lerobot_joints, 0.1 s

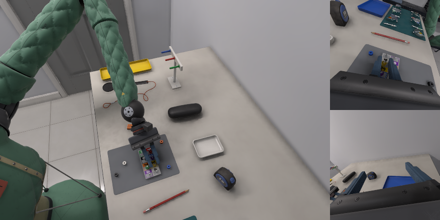R joints 31 36 10 122 -112 70 1, 753 -376 235, 82 56 -15, 55 -83 -11, 110. L joints -54 139 41 132 -19 -5 -62, 623 16 30, 27 -80 -53, -95 -31 0, 19. Torso joints 485. Camera 632 -257 710, 8 60 -80, 99 -14 -1
{"right_j1.pos": 31.3, "right_j2.pos": 36.5, "right_j3.pos": 10.1, "right_j4.pos": 122.4, "right_j5.pos": -112.0, "right_j6.pos": 69.9, "right_j7.pos": 0.9, "right_grip.pos": 100, "left_j1.pos": -53.7, "left_j2.pos": 139.0, "left_j3.pos": 40.8, "left_j4.pos": 131.6, "left_j5.pos": -18.7, "left_j6.pos": -5.0, "left_j7.pos": -62.1, "left_grip.pos": 17, "t1.pos": 485.3}

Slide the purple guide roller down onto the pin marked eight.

{"right_j1.pos": 31.3, "right_j2.pos": 36.5, "right_j3.pos": 10.1, "right_j4.pos": 122.4, "right_j5.pos": -112.0, "right_j6.pos": 69.9, "right_j7.pos": 0.9, "right_grip.pos": 100, "left_j1.pos": -52.1, "left_j2.pos": 138.7, "left_j3.pos": 40.6, "left_j4.pos": 131.8, "left_j5.pos": -18.2, "left_j6.pos": -4.1, "left_j7.pos": -61.5, "left_grip.pos": 17, "t1.pos": 485.3}
